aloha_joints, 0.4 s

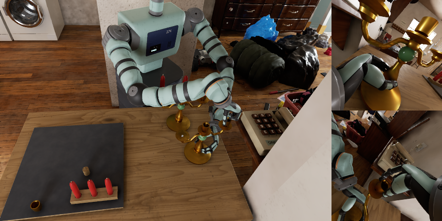R joints 72 28 -31 74 91 -95 20, 614 -51 189, 2 1 -100, 62 79 2, 6, tips -2 25 105, 28 50 106, 5 38 58. L joints 69 18 -79 57 31 12 114, 585 -137 51, -14 -95 -26, -99 15 1, 32, tips 13 -15 105, 18 -59 105, 4 -60 105. Torso joints 257. Base. Camera 884 -623 790, -53 47 -71, 61 79 7
[1.203, 0.320, -1.373, 0.990, 0.534, 0.209, 1.989, 0.39, 0.013, -0.015, 0.105, 0.018, -0.059, 0.105, 0.004, -0.060, 0.105, 1.265, 0.492, -0.536, 1.287, 1.597, -1.649, 0.351, 0.08, -0.002, 0.025, 0.105, 0.028, 0.050, 0.106, 0.005, 0.038, 0.058, 0.257, 0.000, 0.000, 0.000]

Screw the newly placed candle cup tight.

[1.203, 0.320, -1.373, 0.990, 0.534, 0.209, 1.989, 0.21, 0.015, -0.035, 0.100, 0.017, -0.047, 0.102, 0.004, -0.052, 0.103, 1.265, 0.492, -0.537, 1.287, 1.597, -1.649, 0.351, 0.00, 0.008, 0.030, 0.104, 0.020, 0.044, 0.103, 0.005, 0.038, 0.057, 0.257, 0.000, 0.000, 0.000]
